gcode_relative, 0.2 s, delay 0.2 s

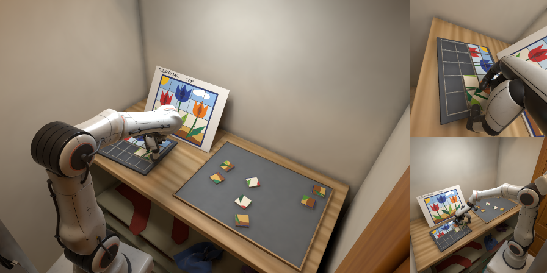R 518 97 49, -8 6 -100, 67 74 -1, 24, tips 24 35 155, 24 97 156, 9 64 89, -15 61 79, -31 60 72. Base. Camera -213 -435 858, 73 28 -62, 39 -92 4

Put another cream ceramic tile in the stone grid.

G91 G1 X1.9 Y33.9 Z0.0 A-0.1 B0.4 C10.9 S9.3
